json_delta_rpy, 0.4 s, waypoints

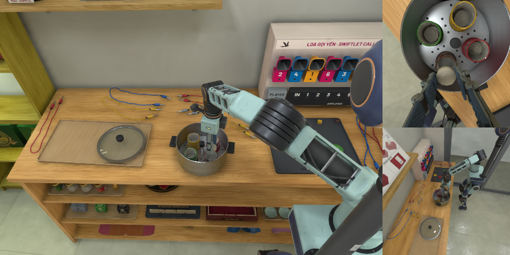R 391 409 139, 1 0 -100, 95 -32 1, 38. Base. Camera -319 443 1006, 68 4 -73, 3 -100 -3

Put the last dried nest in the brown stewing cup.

{"arm": {"position": {"x": 1.6, "y": -0.2, "z": -32.9}, "rotation": {"roll": 0.1, "pitch": 0.0, "yaw": 0.0}}, "base": {"forward": 0.0, "left": 0.1, "turn_left": 0.0}}
